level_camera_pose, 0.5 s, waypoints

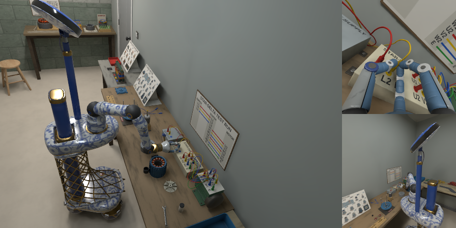R 197 1205 1246, 91 13 40, 42 -17 -89, 4, tips 0 -12 145, 5 6 143, -5 7 143. Base. Camera 1302, 7 59 80, 99 -11 0
R549801561591513540542483411004t500500500i500500500m500500500 B500500500

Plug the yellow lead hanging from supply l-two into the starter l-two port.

R548804561588526540545483412023t500525484i475482477m525482477
